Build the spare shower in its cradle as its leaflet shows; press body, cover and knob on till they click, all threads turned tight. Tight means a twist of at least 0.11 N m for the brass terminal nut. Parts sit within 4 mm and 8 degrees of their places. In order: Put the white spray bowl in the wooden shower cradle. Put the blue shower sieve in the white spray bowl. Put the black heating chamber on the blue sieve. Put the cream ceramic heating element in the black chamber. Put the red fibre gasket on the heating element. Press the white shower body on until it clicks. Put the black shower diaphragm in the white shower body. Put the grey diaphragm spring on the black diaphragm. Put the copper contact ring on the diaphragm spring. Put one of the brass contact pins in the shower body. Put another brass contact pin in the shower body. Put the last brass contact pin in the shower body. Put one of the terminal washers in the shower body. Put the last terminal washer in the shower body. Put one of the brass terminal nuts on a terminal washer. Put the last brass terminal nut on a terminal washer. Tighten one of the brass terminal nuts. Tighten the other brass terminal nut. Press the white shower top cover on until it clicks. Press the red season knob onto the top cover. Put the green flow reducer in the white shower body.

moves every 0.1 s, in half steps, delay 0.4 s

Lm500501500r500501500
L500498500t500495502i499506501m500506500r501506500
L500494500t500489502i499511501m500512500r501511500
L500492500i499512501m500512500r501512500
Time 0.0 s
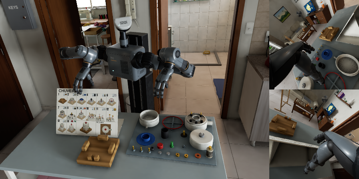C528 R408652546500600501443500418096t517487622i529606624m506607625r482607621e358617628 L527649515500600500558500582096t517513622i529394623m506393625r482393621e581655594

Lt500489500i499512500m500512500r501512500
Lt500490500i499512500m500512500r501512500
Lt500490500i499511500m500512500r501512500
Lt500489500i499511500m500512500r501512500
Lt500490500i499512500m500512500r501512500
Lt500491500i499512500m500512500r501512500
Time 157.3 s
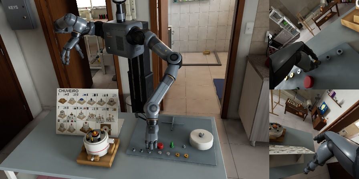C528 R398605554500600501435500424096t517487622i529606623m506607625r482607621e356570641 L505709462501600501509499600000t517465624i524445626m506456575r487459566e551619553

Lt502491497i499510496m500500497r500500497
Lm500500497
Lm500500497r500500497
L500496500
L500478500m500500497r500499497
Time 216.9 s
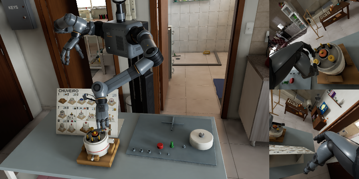C528 R398605554500600501435500424096t517487622i529606623m506607625r482607621e356570641 L442677473500600499482501598011t517473608i526435609m506456575r487460567e518601530

hold
hold
hold
Lt500501501i500498502m500500501
Lt500507509i501489511m500498514
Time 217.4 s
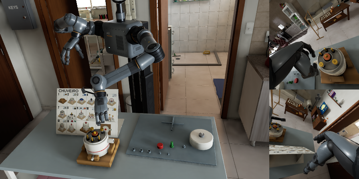C528 R398605554500600501435500424096t517487622i529606623m506607625r482607621e356569641 L442668473500600499482501598011t517473608i526435609m506456575r487460567e520596530

Lt499522515i502474515m500484535
Lt500531513i503466511m500453546
Lt500531505i503472502m500442533
Lm500460513
Lm500478500
Lm500491499
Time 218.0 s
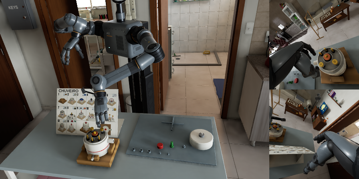C528 R398605554500600501435500424096t517487622i529606623m506607625r482607621e356569641 L442668473500600499482501598039t516487620i527415624m506449602r487460567e520596530

hold
Lm500498500
hold
Li500499500m500501500
L500498500500496500500t500495501i499505500m500507500
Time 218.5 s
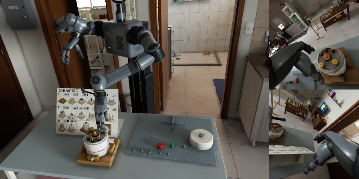C528 R398605554500600501435500424096t517487622i529606623m506607625r482607621e356569641 L442668473500600499482501598096t516512622i529396624m506394624r487460567e520596530

L500498500500488500500t500489501i499511500m500512500
L497496501500478500500t500487501i499513500m500513500
L496494500500470500500t500489501i499512500m500513500
L496492500500466500500i499513500m500512500
L496494500500464500500t500495499i499512500m500512500
L497494501501464498500t500491499i499512500m500512500
L498494499501464498500t500489500i499512500m500512500
